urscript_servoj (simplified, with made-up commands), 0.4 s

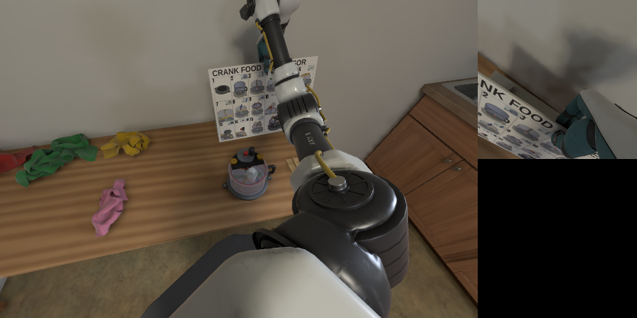R joints 55 47 73 28 -110 11, 475 -584 356, -21 12 -97, 84 -49 -24, 0, tips 9 39 123, 17 51 125, 1 52 125, -10 43 56, -22 41 51. Torso joints 456. Base. Head -43 53. Camera 47 -57 690, 44 -41 -80, -68 -73 0
servoj([0.9618, 0.8124, 1.2817, 0.4883, -1.9129, 0.1906])
rq_move(255)
set_thumb([0.009, 0.039, 0.123])
set_index([0.017, 0.051, 0.125])
set_middle([0.001, 0.052, 0.125])
set_ring([-0.010, 0.043, 0.056])
set_little([-0.022, 0.041, 0.051])
set_torso([0.456])
set_base([0.000, 0.000, 0.0000])
set_head([-0.7515, 0.9182])

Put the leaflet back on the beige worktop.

servoj([0.8741, 0.8413, 1.3133, 0.5434, -1.8637, 0.2254])
rq_move(254)
set_thumb([0.009, 0.065, 0.111])
set_index([0.020, 0.037, 0.119])
set_middle([0.005, 0.039, 0.118])
set_ring([-0.010, 0.043, 0.055])
set_little([-0.021, 0.041, 0.052])
set_base([0.000, 0.000, -0.0002])
set_head([-0.7487, 0.9186])
